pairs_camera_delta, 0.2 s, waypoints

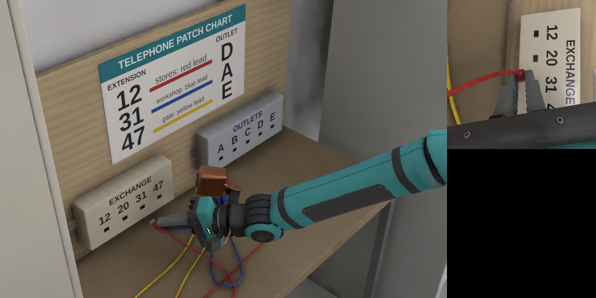R -128 166 1271, -95 11 30, -27 -74 -61, 12. Camera 955, 0 -81 -58

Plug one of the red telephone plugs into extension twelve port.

position x=-37 y=+8 z=-19 rotation rx=-2.5 ry=-7.6 rz=+8.0 grip=-12
